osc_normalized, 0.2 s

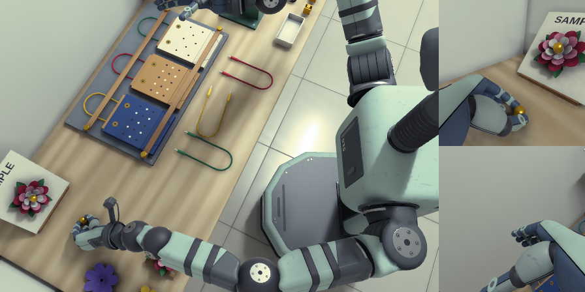R 549 -213 361, 79 60 9, 60 -73 -32, 81, tips 13 -10 103, 18 89 104, 3 90 105, -11 90 102. L 791 165 1, 51 -58 -64, -75 -66 -1, 4, tips 13 -26 104, 13 -50 105, 5 -36 59, -8 -34 52. Base. Camera 434 296 945, 1 -35 -94, -100 -3 0

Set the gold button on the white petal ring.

[0.000, 0.000, 0.000, 0.000, 0.000, 0.000, -1.00, 0.000, 0.000, 0.000, 0.000, 0.000, 0.000, 0.000, 0.000, 0.000, 0.000, 0.000, 0.000, 0.000, 0.000, 0.000, 0.000, 0.000, 0.000, 1.00, 0.000, 0.000, 0.000, 0.000, 0.000, 0.000, 0.000, 0.000, -0.009, 0.000, 0.000, -0.010, 0.000, 0.000, 0.000]
